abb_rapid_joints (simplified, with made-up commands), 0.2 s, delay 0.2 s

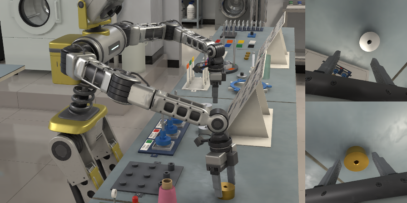R joints 85 40 -106 48 -83 65 -154, 592 -393 848, 13 -4 -99, 31 95 0, 76. L joints 82 63 -93 99 -95 81 -131, 441 323 887, 0 0 -100, -21 98 0, 76. Torso joints 413. Base. Camera 768 -1701 1567, -27 91 -32, 96 28 -2
T_ROB_R: MoveAbsJ [84.6,39.9,-106.4,47.7,-83.0,65.4,-153.9], v10, fine, tool0;
T_ROB_R: g_MoveTo 76.1;
T_ROB_L: MoveAbsJ [82.1,62.5,-93.0,99.0,-95.2,81.0,-130.9], v10, fine, tool0;
T_ROB_L: g_MoveTo 75.7;
Set_torso [412.7];
Set_base [0.0,0.0,0.0];

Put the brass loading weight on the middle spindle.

T_ROB_R: MoveAbsJ [82.8,39.1,-106.2,46.1,-82.9,64.0,-154.5], v40, fine, tool0;
